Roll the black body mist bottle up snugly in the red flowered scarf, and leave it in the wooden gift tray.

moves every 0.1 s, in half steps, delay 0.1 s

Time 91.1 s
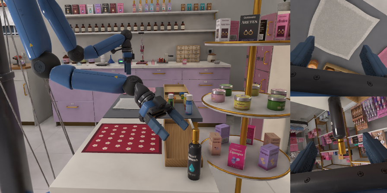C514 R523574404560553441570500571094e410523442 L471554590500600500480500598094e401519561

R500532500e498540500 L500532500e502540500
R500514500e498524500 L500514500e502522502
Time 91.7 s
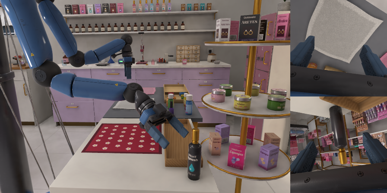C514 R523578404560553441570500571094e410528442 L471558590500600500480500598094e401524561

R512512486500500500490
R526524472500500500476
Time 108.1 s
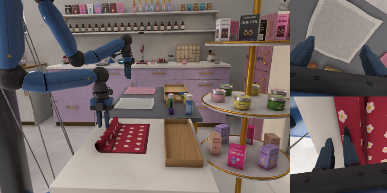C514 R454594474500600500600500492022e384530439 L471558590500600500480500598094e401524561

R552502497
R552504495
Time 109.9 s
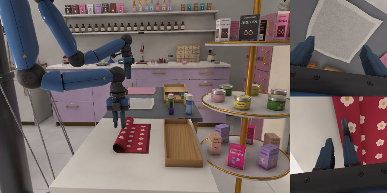C514 R472594473500600500600500492022e399530445 L471558590500600500480500598094e401524561

R552502497
R550504495
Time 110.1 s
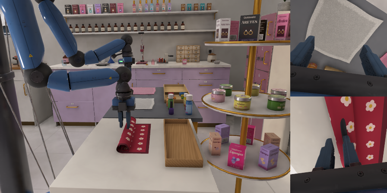C514 R478594473500600500600500492022e404529447 L471558590500600500480500598094e401524561

R552502495
R552496497
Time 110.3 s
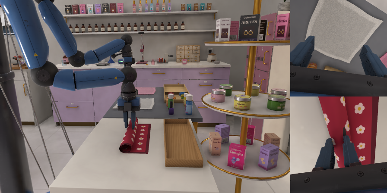C514 R484595472500600500600500492022e409528448 L471558590500600500480500598094e401524561

R552496497
R552502497
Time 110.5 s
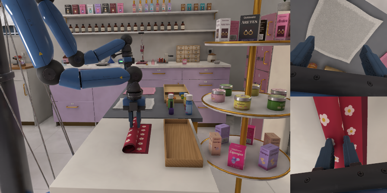C514 R490594472500600500600500492022e415527449 L471558590500600500480500598094e401524561

R554504496
R546506495
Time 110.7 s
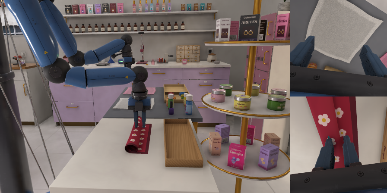C514 R496594471500600500600500492022e421525451 L471558590500600500480500598094e401524561

R520488497
R490470501
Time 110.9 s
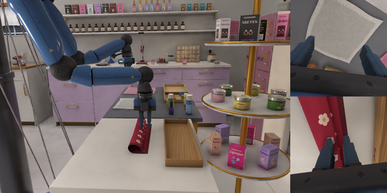C514 R500595471499600500600501492022e423524451 L471558590500600500480500598094e401524561

R456474504
R432488506
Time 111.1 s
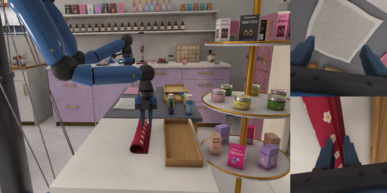C514 R498591471500600500600500492022e419526450 L472558590500600500480500598094e401524561

R432496504
R448498503
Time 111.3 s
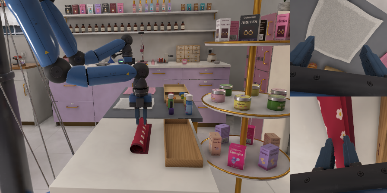C514 R490590472500600500600500492022e412528449 L471558590500600500480500598094e401524561

R472500502
hold
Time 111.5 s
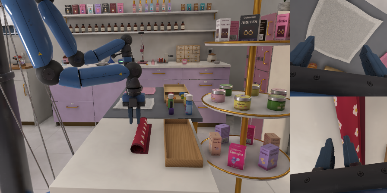C514 R485590472500600500600500492022e408529448 L471558590500600500480500598094e401524561

hold
hold
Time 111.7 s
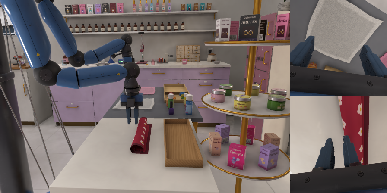C514 R485590472500600500600500492022e408529448 L471558590500600500480500598094e401524561

hold
hold
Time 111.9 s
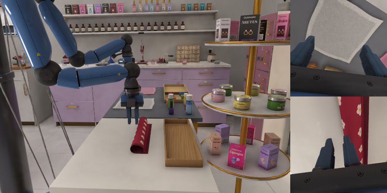C514 R485590472500600500600500492022e408529448 L472558590500600500480500598094e401524561

hold
R502520500
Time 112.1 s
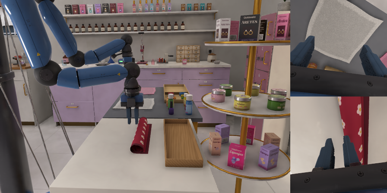C514 R485590472500600500600500492022e408529448 L471558590500600500480500598094e401524561

R508536501
R526522498
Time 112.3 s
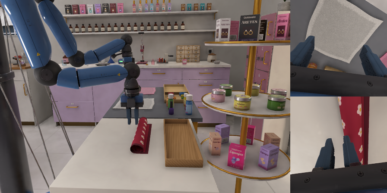C514 R485593472500600500600500492022e409528448 L471558590500600500480500598094e401524561

R544500496
R552496495
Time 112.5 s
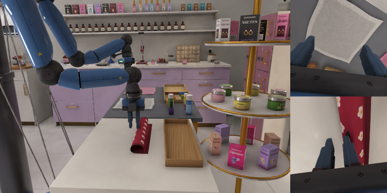C514 R489594472500600500600500492021e414527449 L471558590500600500480500598094e401524561

R552500497
R552500497
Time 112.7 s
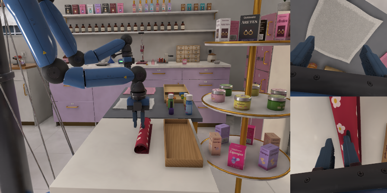C514 R494594471500600500600500492021e419526450 L471558590500600500480500598094e401524561

R548504495
R536504497
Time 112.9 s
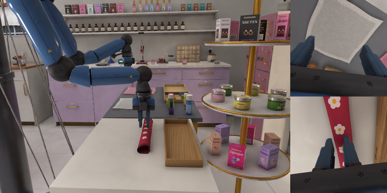C514 R500594471500600500600500492022e425524451 L471558590500600500480500598094e401524561

R522502499500500498513
R510494499499500492500
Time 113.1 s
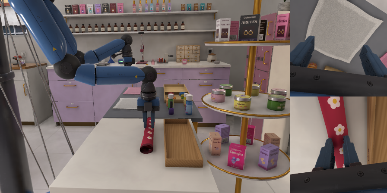C514 R503595471500600500600500492022e427523452 L471558590500600500480500598094e401524561

R502490500498500486534
R500490500499500480500
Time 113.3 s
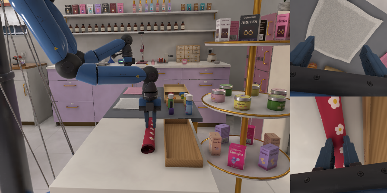C514 R504594471503600500600497492022e425524451 L471558590500600500480500598094e401524561

R502492500499500478500
R502496500498500486500
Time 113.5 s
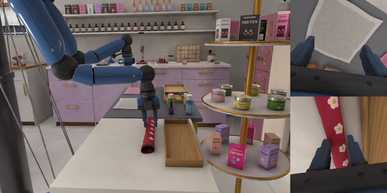C514 R504593470512599499599488492050e420525450 L471558590500600500480500598094e401524561

hold
R500500500
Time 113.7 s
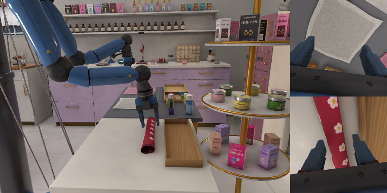C514 R505593471515599498598484492056e419526450 L471558590500600500480500598094e401524561

hold
R498502500
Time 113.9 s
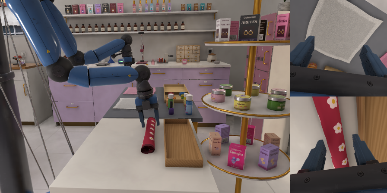C514 R505593471515599498598485492056e419526450 L471558590500600500480500598094e401524561

R498516500
R496532501
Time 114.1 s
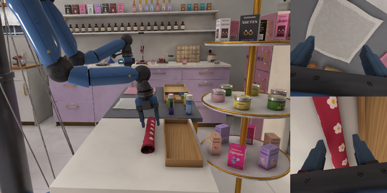C514 R505593471515599498598485492056e419526450 L471558590500600500480500598094e401524561

R498540500
R500538500
